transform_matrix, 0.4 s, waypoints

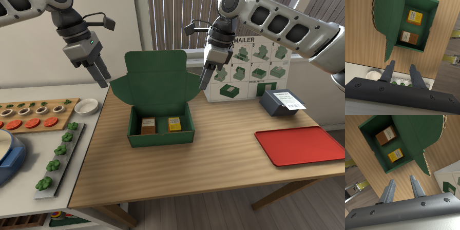R 502 -158 224, 3 17 -99, 96 -28 -2, 40. L 528 157 240, 0 -18 -98, -100 0 0, 40. Base. Head -7 46. Camera 120 -10 476, 69 -8 -72, -12 -99 0
right matrix: 0.277 0.960 0.026 0.502 0.946 -0.278 0.165 -0.158 0.166 -0.021 -0.986 0.224; gripper: 0.040
left matrix: -0.003 -1.000 -0.004 0.528 -0.983 0.004 -0.184 0.157 0.184 0.003 -0.983 0.240; gripper: 0.040
base: 0.000 0.000 0.000
head: -0.119 0.801

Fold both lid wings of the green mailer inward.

right matrix: 0.027 1.000 0.003 0.568 0.982 -0.027 0.188 -0.166 0.188 -0.003 -0.982 0.241
left matrix: -0.017 -1.000 -0.004 0.574 -0.982 0.018 -0.187 0.147 0.187 0.001 -0.982 0.240; gripper: 0.041
